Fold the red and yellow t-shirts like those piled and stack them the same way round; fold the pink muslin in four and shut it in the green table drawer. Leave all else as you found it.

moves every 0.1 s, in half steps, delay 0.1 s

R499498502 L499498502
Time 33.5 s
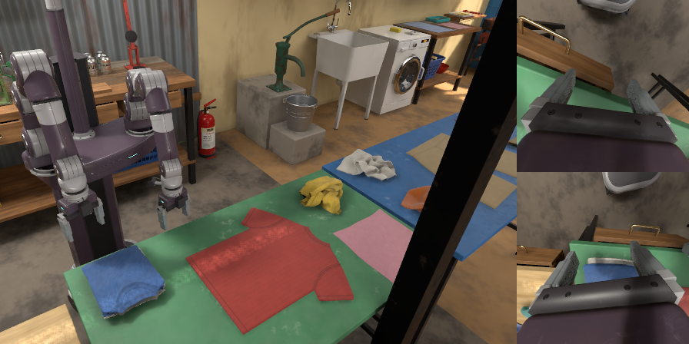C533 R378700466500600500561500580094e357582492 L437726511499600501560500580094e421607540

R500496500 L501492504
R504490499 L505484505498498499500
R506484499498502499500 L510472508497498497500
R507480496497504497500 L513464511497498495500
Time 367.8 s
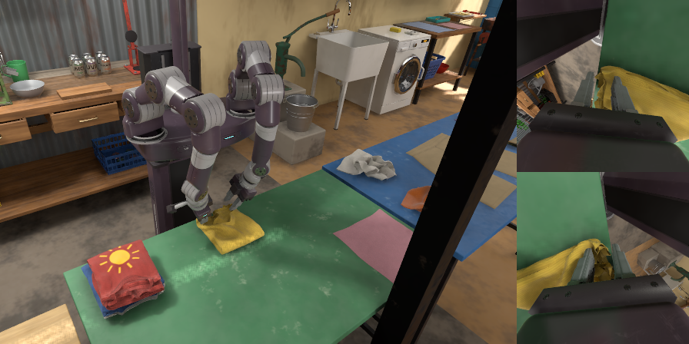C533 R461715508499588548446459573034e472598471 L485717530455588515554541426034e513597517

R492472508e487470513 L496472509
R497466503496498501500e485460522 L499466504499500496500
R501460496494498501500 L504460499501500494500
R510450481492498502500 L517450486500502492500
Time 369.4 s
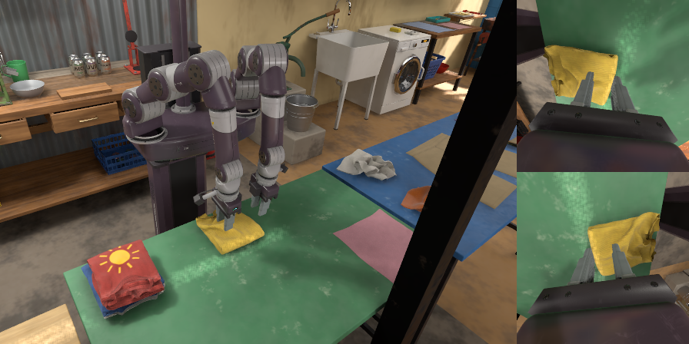C533 R485697476494599513441486579034e473572480 L512698497489599510559514421034e513573512

R515526484492500500500 L512526481496500493500
R510520491494500499500 L507520488497500495500
R505514495496500499500 L504514493499500494500
R501508498
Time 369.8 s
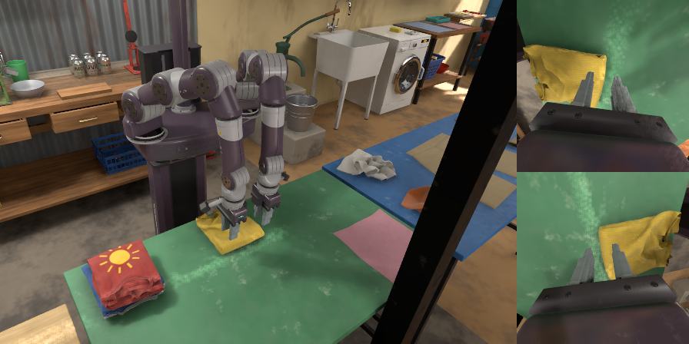C533 R489702472494599508441490580034e477578479 L515703493494599508560510420034e513579509

hold
R499498502 L498498500
hold
R499500502500500500506 L499502502498502500506
R497510505 L497512503
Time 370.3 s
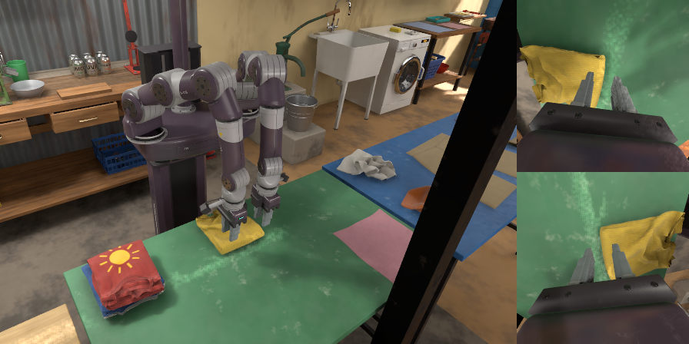C533 R489703472494600508441491580034e477579479 L515704493495600508560509420034e512579508

R494522508 L493524506
R492532508 L491532506500500502500
R492538508 L491536506
R494538508 L491538506
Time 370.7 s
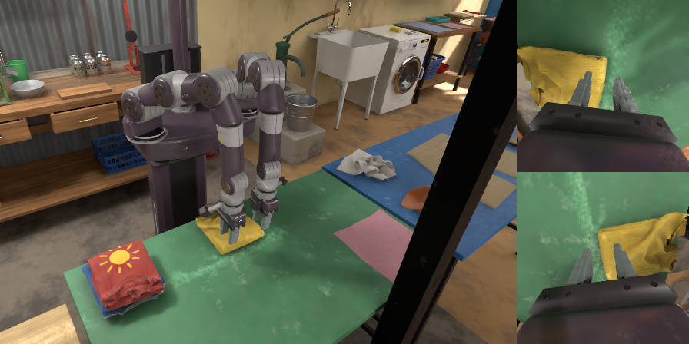C533 R488708473494600508441490580040e479583478 L514709493494600507559509420040e513584507

R496538507500500500500 L493538504500500500500
R497538505 L495538503
R497536505 L497536505
R497528503 L499530502
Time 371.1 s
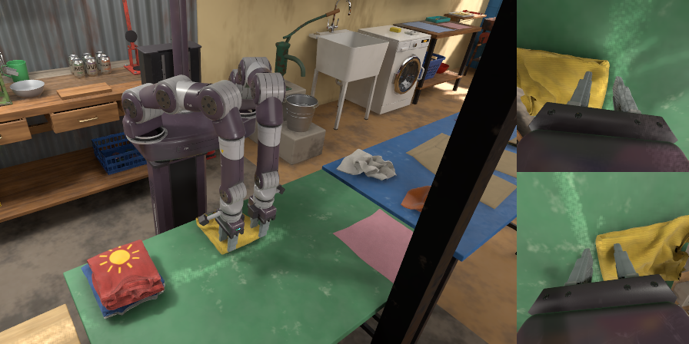C533 R487717474494599508441490580040e481591477 L512718494494599508559510420040e512592504

R499522502 L498522500
L498510500
hold
hold
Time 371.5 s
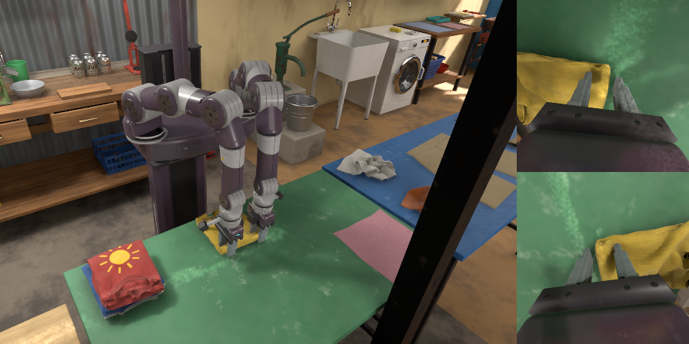C533 R487722474494599508441490580040e482596476 L512723494494599508559510420040e513597503

hold
R500500500 L500500502
R498502500 L499502502
R499502502 L499502502
hold
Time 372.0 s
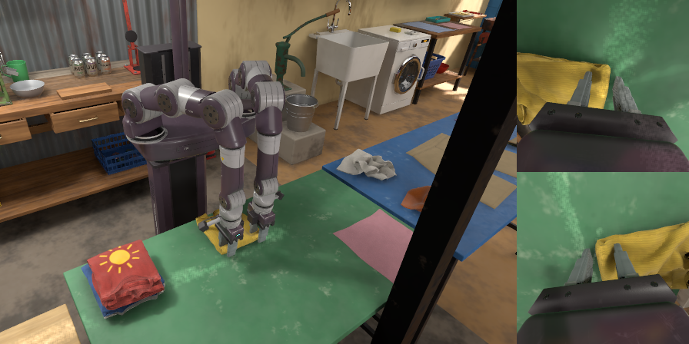C533 R487722474494599508441490580040e482596476 L512723494494599508559510420040e513597503

R499500502 L500502502
R499502502
L498502500
L498502500
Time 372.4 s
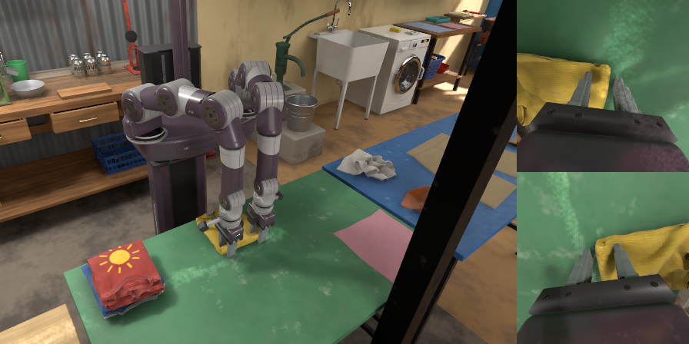C533 R487722475494600508441490580040e482597476 L512724494494599508559510420040e513597503

R498502500 L499502502
hold
hold
R499500502500500500460 L499502502500500500460
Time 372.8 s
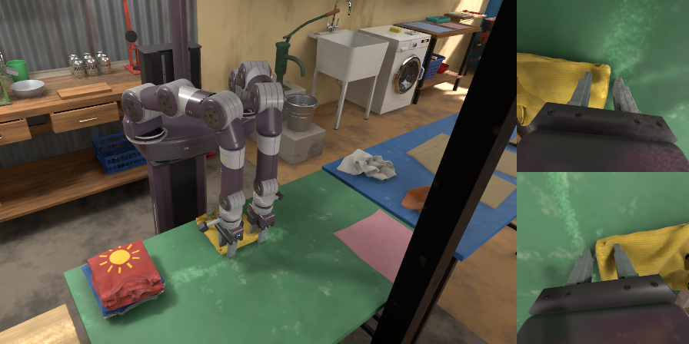C533 R487723474494599508441490580040e482597476 L512724494494599508559510420040e513598503

hold
L500502500
R500504500
L500504500
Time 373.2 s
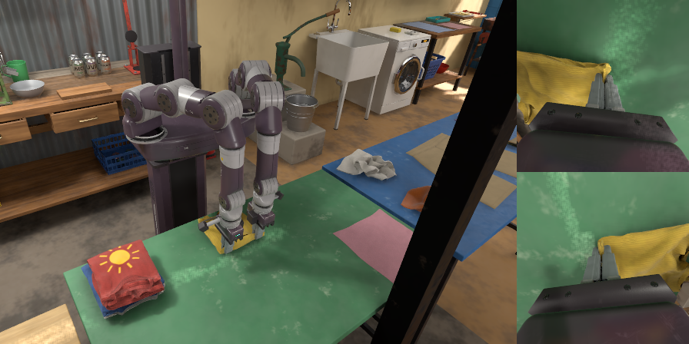C533 R487722475494599508441490580007e482597476 L512723494494599508559510420006e513597503

R498502500
hold
hold
L500502502
hold
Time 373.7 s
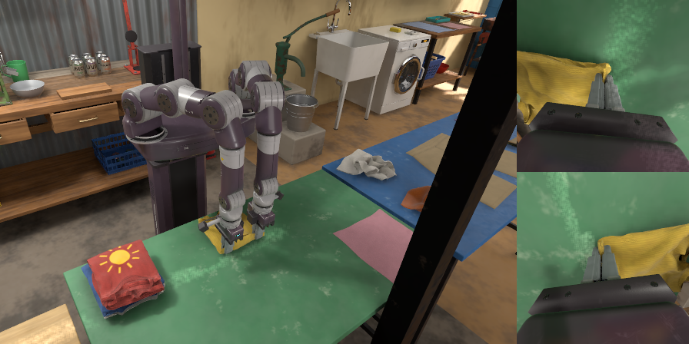C533 R487722475494599508441490580007e482597476 L512723494494599508559510420006e513597503

L500504500
hold
hold
hold
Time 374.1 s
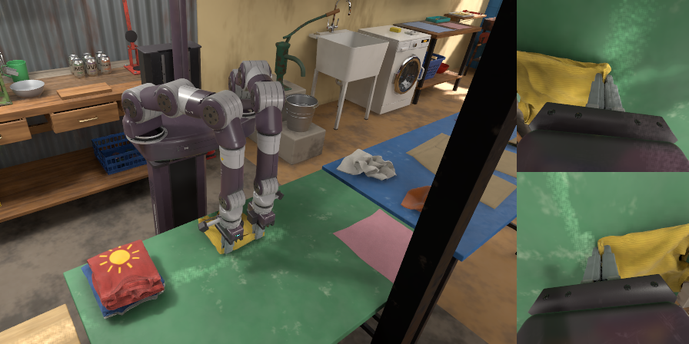C533 R487722475494599508441490580007e482597476 L512723494494599508559510420006e513597503

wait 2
R499502502 L500500502
R499498502 L500498502
R499494502 L500494500
R499488502 L500488500
R499478502 L499478502
